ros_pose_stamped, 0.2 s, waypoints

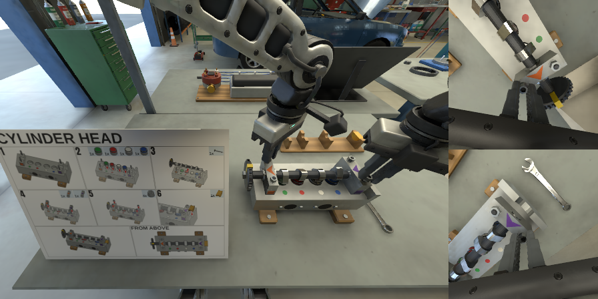R 303 -322 150, 0 0 -100, -51 -86 0, 12. L 360 -111 150, 0 0 -100, -65 76 0, 12. Base. Head 0 47. Camera 120 0 430, 68 0 -73, 0 -100 0
right_pose: {position: {x: 0.3031, y: -0.3221, z: 0.1498}, orientation: {x: 0.964, y: -0.266, z: 0.002, w: 0.000}}
right_gripper: {position: 0.0124}
left_pose: {position: {x: 0.3600, y: -0.1113, z: 0.1501}, orientation: {x: -0.344, y: 0.939, z: -0.002, w: 0.001}}
left_gripper: {position: 0.0123}
base: {forward: 0.0000, left: 0.0000, turn_left: 0.000}
head: {pan: 0.000, tilt: 0.820}

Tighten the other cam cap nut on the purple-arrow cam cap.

right_pose: {position: {x: 0.3031, y: -0.3221, z: 0.1498}, orientation: {x: 0.964, y: -0.266, z: 0.002, w: 0.001}}
right_gripper: {position: 0.0002}
left_pose: {position: {x: 0.3598, y: -0.1111, z: 0.1501}, orientation: {x: -0.344, y: 0.939, z: -0.001, w: 0.000}}
left_gripper: {position: 0.0000}
base: {forward: -0.0001, left: 0.0000, turn_left: 0.000}
